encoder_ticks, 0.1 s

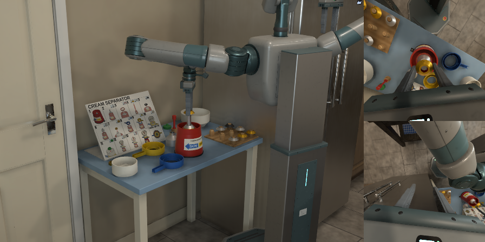R joints 51 135 2 131 154 -108 31, 131 -396 619, 0 0 -100, 0 100 0, 60. L joints 104 56 -119 140 -98 73 -47, 400 264 217, -1 1 -100, -77 64 1, 57. Torso joints 784. Base. Camera -1439 1389 883, 82 -48 -32, -51 -86 0
2627,3580,2076,3537,3803,817,2400,60,3234,2681,696,3639,938,2884,1517,57,784,0,0,2048

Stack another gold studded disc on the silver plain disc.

2627,3580,2075,3538,3803,818,2401,60,3201,2673,674,3630,889,2863,1529,53,785,0,0,2048
